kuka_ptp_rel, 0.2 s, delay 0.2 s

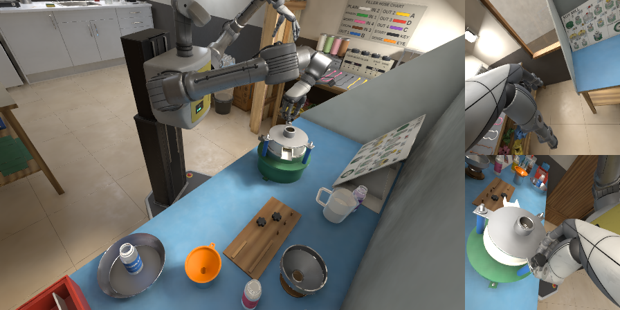R joints 112 20 -86 83 134 -111 -146, 523 47 991, 0 0 -100, -64 -77 0, 23, tips 15 30 134, 26 69 135, 6 69 135, -11 47 60. L joints -28 93 76 115 103 -98 25, 385 555 1196, 0 0 -100, -100 0 0, 104, tips 9 10 133, 25 -112 135, 7 -113 135, -11 -113 131. Torso joints 610. Base. Camera 502 -834 1464, -19 74 -65, 95 30 7

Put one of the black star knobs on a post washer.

R: PTP_REL {A1 0.06, A2 0.99, A3 -1.55, A4 -2.91, A5 5.73, A6 3.49, A7 9.25}
R: GRIP(7.9)
L: PTP_REL {A1 -0.03, A2 -0.01, A3 -0.07, A4 0.06, A5 -0.04, A6 0.09, A7 0.02}
